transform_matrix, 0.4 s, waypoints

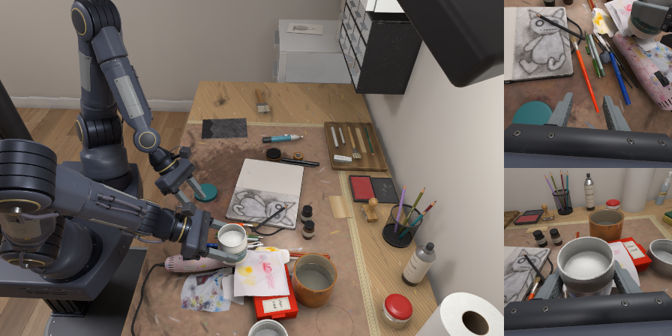R 500 -149 113, 89 3 -45, 3 -100 0, 68. L 378 15 79, 56 -27 -79, -38 -93 5, 46. Camera 568 -639 830, -3 73 -68, 100 4 0
right matrix: 0.446 0.026 0.895 0.500 0.007 -1.000 0.026 -0.149 0.895 -0.005 -0.446 0.113; gripper: 0.068
left matrix: 0.740 -0.375 0.558 0.378 -0.266 -0.926 -0.269 0.015 0.617 0.051 -0.785 0.079; gripper: 0.046

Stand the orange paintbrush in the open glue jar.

right matrix: 0.446 0.035 0.894 0.500 0.011 -0.999 0.034 -0.150 0.895 -0.005 -0.446 0.113; gripper: 0.059
left matrix: 0.691 -0.002 0.723 0.376 0.000 -1.000 -0.002 -0.009 0.723 0.002 -0.691 0.089; gripper: 0.037
